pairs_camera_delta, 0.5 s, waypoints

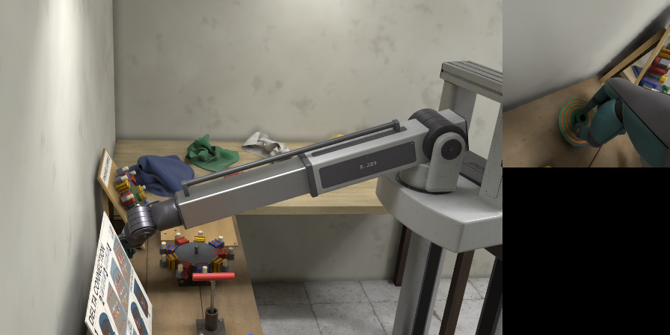R -364 282 1712, -7 91 40, -54 -37 75, 6, tips 15 27 122, 15 65 123, 7 32 77, -8 29 69, -16 30 60. Base. Camera 986, 7 -91 -40

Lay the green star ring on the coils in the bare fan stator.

position x=+35 y=-80 z=-30 rotation rx=-1.2 ry=+15.5 rz=+7.0 grip=-6 thumb thumb_x=+1 thumb_y=+10 thumb_z=-4 index index_x=+2 index_y=-11 index_z=-3 middle middle_x=+0 middle_y=-1 middle_z=-5 ring ring_x=+0 ring_y=-1 ring_z=-4 little little_x=+0 little_y=+1 little_z=-2 | base forward=+0 left=+0 turn_left=+0.0
